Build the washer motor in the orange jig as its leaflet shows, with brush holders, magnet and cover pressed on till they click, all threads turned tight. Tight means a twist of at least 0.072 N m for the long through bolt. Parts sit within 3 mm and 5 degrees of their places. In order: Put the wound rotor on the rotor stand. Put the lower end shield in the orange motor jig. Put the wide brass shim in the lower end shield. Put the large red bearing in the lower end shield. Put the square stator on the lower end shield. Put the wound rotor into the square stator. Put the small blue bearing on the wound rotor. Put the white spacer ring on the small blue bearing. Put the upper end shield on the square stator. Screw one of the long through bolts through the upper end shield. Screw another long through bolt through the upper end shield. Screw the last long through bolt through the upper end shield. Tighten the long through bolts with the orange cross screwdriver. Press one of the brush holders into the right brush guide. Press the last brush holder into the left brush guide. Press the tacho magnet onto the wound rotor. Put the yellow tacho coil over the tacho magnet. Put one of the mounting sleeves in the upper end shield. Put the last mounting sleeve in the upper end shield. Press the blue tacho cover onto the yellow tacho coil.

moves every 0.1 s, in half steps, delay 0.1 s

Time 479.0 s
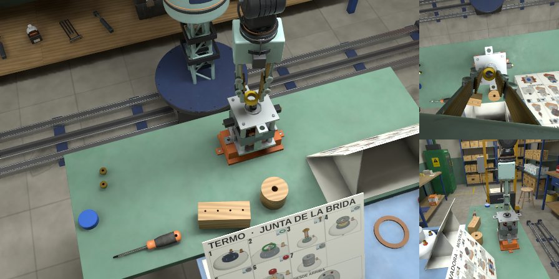C557 R530755455499600500600501505041e510590538

R500514500
hold
hold
hold
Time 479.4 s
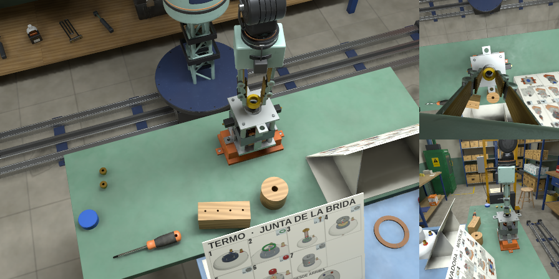C557 R531758455500600500600500504041e510591537

hold
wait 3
R500502500
R500506500
R500508500
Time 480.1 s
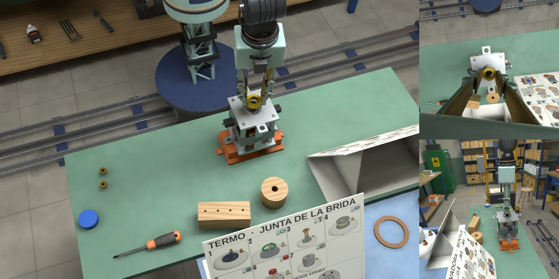C557 R531759455500600500600500505041e511592536

R500510500
R500510500
R500510500
R500510500
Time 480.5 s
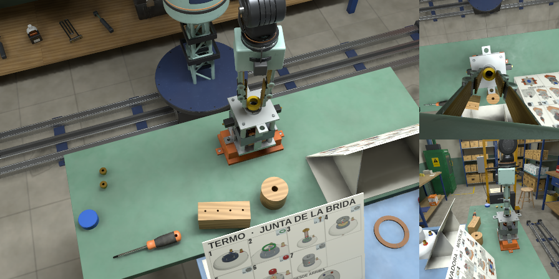C557 R531761455500600501600500505041e511593536

R500510500498500500500
R500510500
R500508500
R500508500
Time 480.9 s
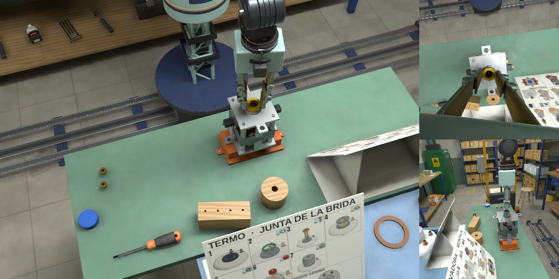C557 R531763455500600500600500505041e511593535

R500510500
hold
hold
R500500500
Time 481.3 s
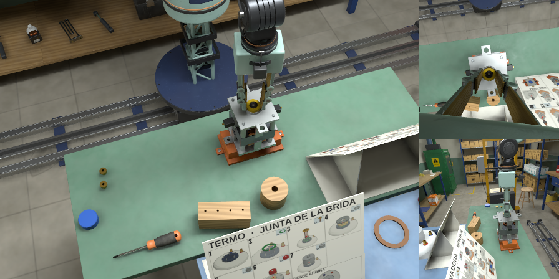C557 R531764455500600500600500505041e511594534

hold
hold
R500500500500500500515
hold
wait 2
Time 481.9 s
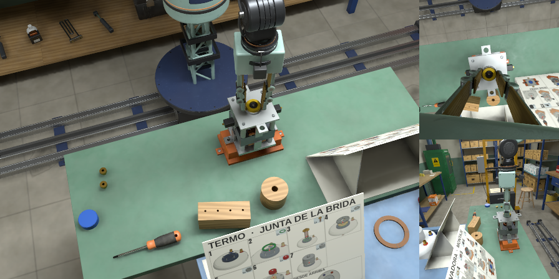C557 R531764455500600500600500505056e511594534

R500490500
R500474500
R494460497
R479454495
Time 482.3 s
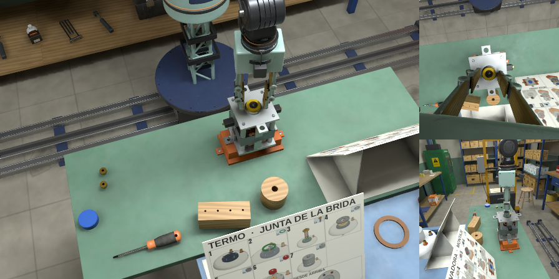C557 R531761455500600500600500505056e511592536

R454468490
R428486485
R407510479
R395528479
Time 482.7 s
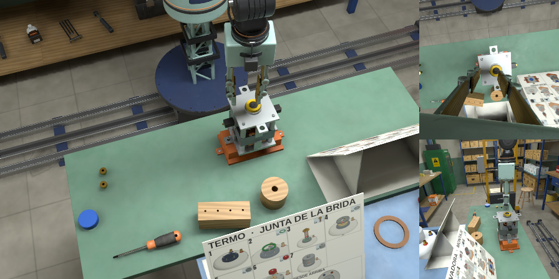C557 R520756452500600499600500505056e503590536

R393540479
R392546477
R394546477
R392544477
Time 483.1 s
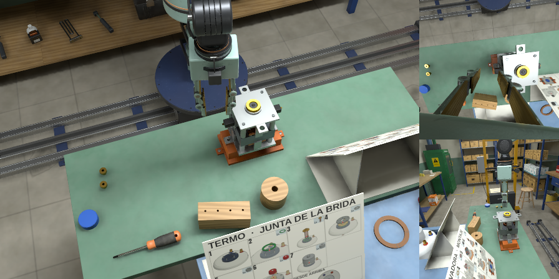C557 R501763448501600500600499505056e493594531

R392546477
R392546477
R392548477
R392546477
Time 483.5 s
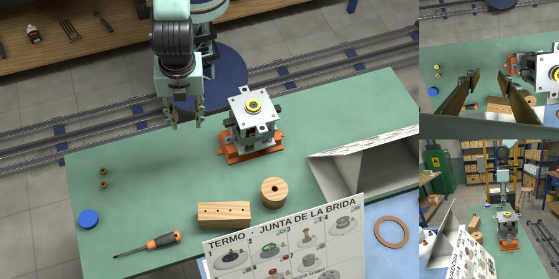C557 R479772443501600501600499505056e480601524

R394546477
R394546477
R392546477
R392546477
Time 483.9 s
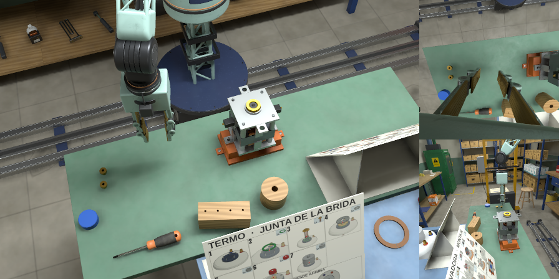C557 R454782438501600501600499505056e463613516

R392546477
R394548477
R396548477
R399550478
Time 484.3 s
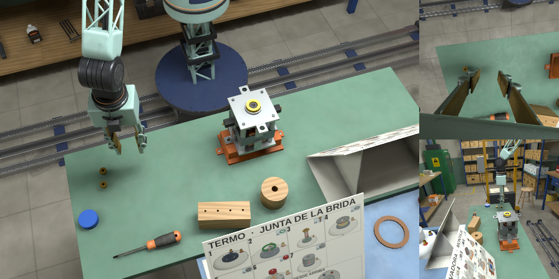C557 R435791433501600501600499505056e453621512

R411546481
R427544483
R448536488
R469528492499500504500
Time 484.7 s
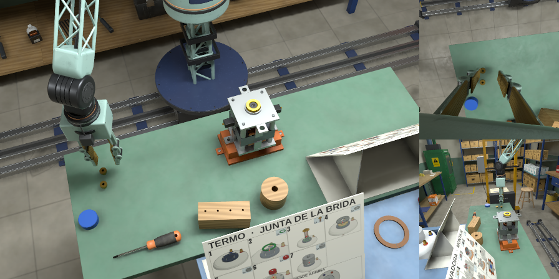C557 R417800429501600501600499505056e441632508

R485518496
hold
hold
hold
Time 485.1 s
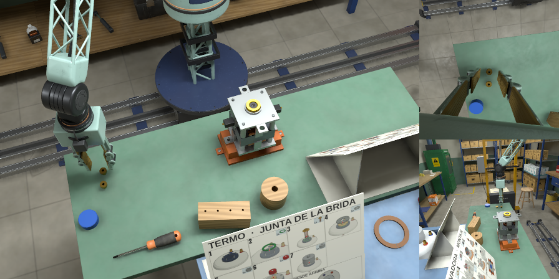C557 R413804428500600501600500505056e439636507

hold
R500506500500500500485
R500512500
R500516500
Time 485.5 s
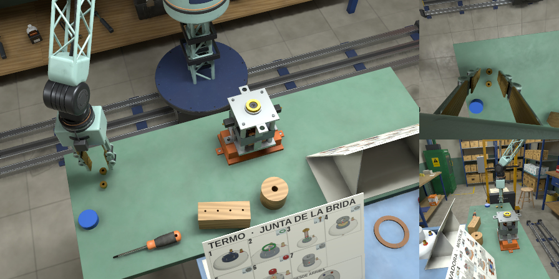C557 R413805428500600501600500505056e439636506

R500516500
R500522500
R500530500498500500500
R502530498
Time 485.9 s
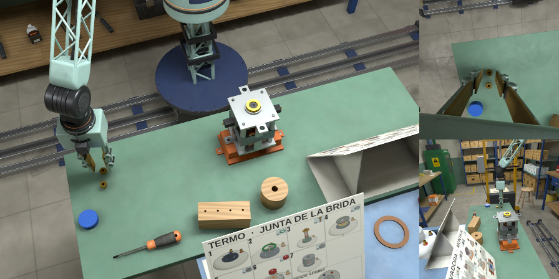C557 R413808428500600501600500505041e438638505

R500522500
hold
R500504500
hold
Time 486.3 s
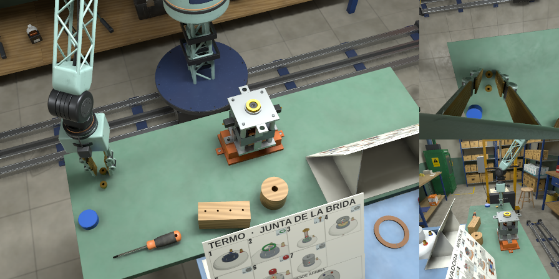C557 R413813428500600500600500505041e438641504

hold
R500500500500500500476
hold
hold
hold
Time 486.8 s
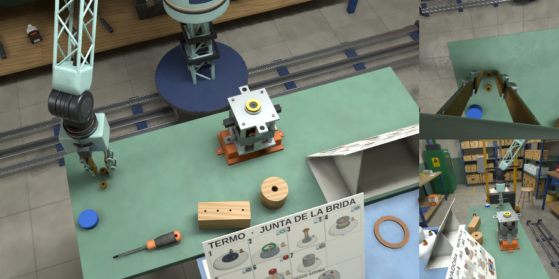C557 R413813428500600500600500505041e438641504

hold
hold
hold
hold
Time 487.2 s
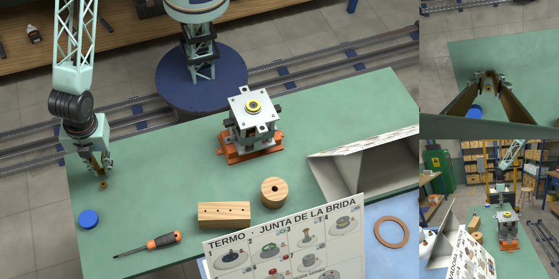C557 R413813428500600500600500505021e438641504

R500498500
R500484500
R504466501
R519442508
R536430516
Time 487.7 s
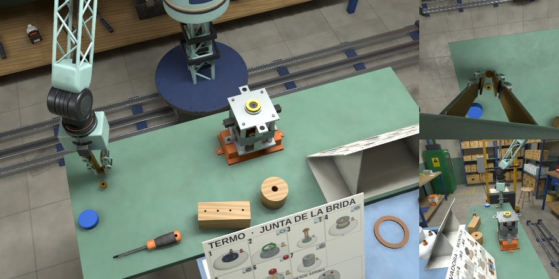C557 R413810428500600500600500505021e438639505

R559424523
R576430529
R591440533
R595446537
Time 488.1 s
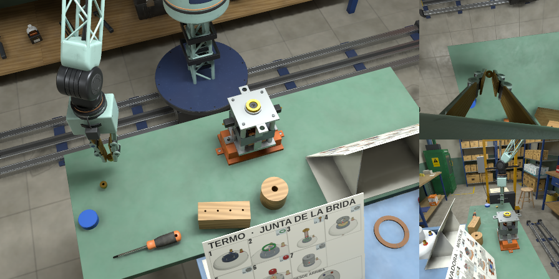C557 R424795432499600498600501505021e446624511

R597452538
R599454538
R599456536
R599456536
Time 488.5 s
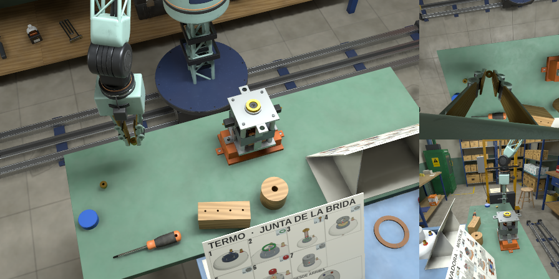C557 R446784441499600498600501504021e463608519

R599456538
R599456538
R599454538
R599456536
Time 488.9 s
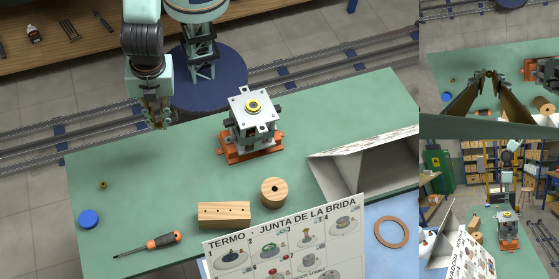C557 R463776448499600498600501504021e472601525

R599456538
R599456536
R597456536
R599454538
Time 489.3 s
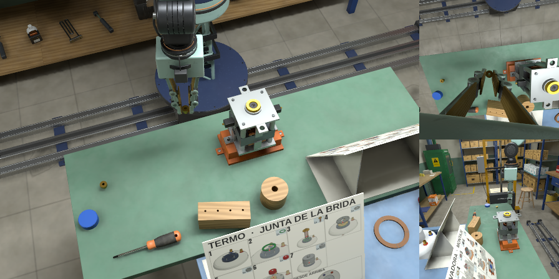C557 R484767456499600498600501504021e484592533

R601454538
R601456538
R599462536
R597470536
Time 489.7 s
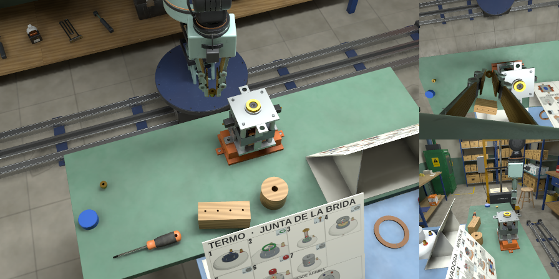C557 R506756465498600499600502505021e498583545

R589484533
R574502527
R551524518
R530538510
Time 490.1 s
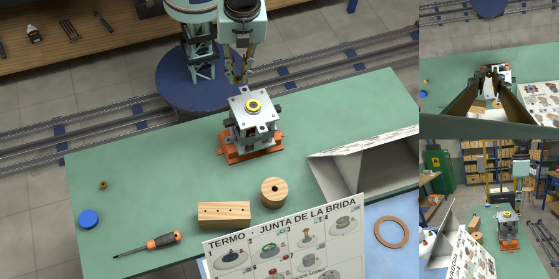C557 R521754471498600499600502505021e505581549

R513540504
R504530500
R500514500
hold
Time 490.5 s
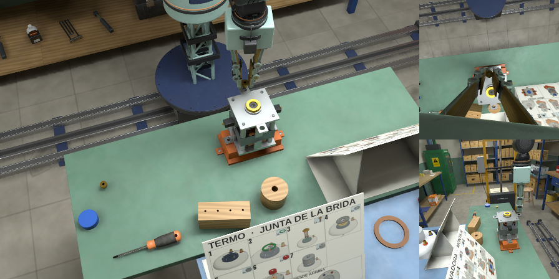C557 R525761472500600500600500505021e508584545

hold
hold
R502502500
R502506500
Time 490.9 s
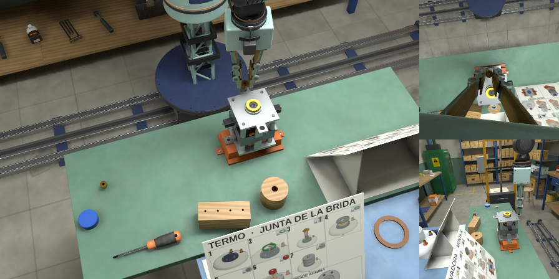C557 R525761472500600500600500505021e508585544

R500510500
R500512500
R500510500
R500510500
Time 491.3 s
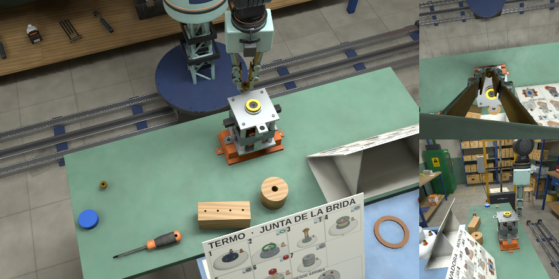C557 R525763472500600500600500505021e508585543

R500510500
R500512500
R500510500
R500508500
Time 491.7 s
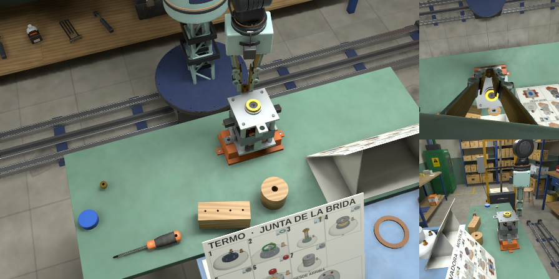C557 R525766472500600500600500505021e509587542

R500506500
hold
hold
R500502500500500500520
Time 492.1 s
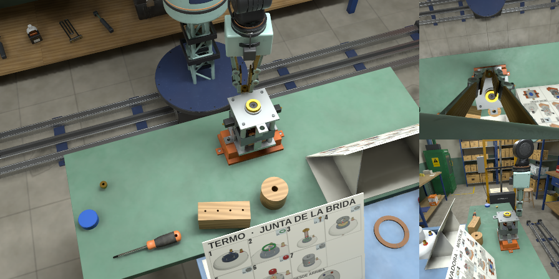C557 R525766472500600500600500505021e509587541

hold
hold
hold
hold
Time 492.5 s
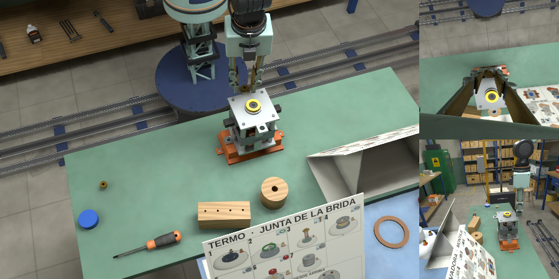C557 R525767472500600500600500505041e509587541

hold
R500496500
R500484500
R500468498
R491450495
